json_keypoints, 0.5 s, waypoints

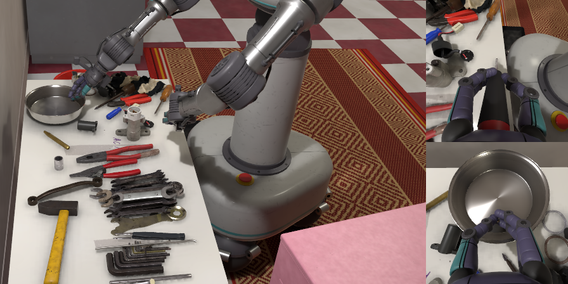R 474 -128 49, 66 8 -75, 11 -99 0, 0, tips 0 -4 96, 8 3 97, -8 5 97. L 229 8 62, -9 -74 -67, -99 12 0, 8, tips 0 10 95, 8 -6 95, -8 -12 96. Camera 475 1153 838, -24 -78 -58, -97 21 11
{"right": {"points": [395.2, -137.5, 138.5, 473.0, -118.3, 48.6, 475.2, -138.1, 48.6], "thumb": [0.0, -4.1, 96.2], "index": [7.6, 2.6, 96.6], "middle": [-7.6, 4.6, 97.1]}, "left": {"points": [240.7, 96.1, 142.5, 215.6, 9.5, 62.1, 243.3, 6.1, 62.0], "thumb": [0.0, 10.4, 95.4], "index": [7.6, -5.7, 95.0], "middle": [-7.6, -11.8, 96.0]}}

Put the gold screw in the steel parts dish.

{"right": {"points": [398.9, -141.9, 131.3, 476.6, -122.7, 41.3, 478.9, -142.9, 41.2], "thumb": [0.0, -3.7, 94.9], "index": [7.6, 2.3, 96.0], "middle": [-7.6, 2.4, 96.2]}, "left": {"points": [241.3, 95.7, 142.9, 219.5, 9.1, 62.2, 239.3, 6.5, 62.1], "thumb": [0.0, -1.6, 89.4], "index": [7.6, -2.3, 93.6], "middle": [-7.6, 4.2, 88.0]}}
